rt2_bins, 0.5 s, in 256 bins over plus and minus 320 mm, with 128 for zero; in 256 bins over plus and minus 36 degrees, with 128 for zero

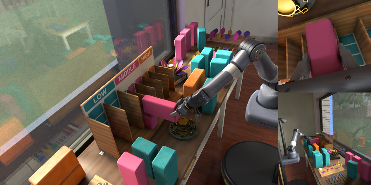R 505 453 227, 71 0 -71, -1 100 -1, 54. Base. Camera 42 1259 1094, 53 -60 -60, -81 -56 -16

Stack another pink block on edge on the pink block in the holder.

0 159 129 124 129 128 128 134 128 128 128
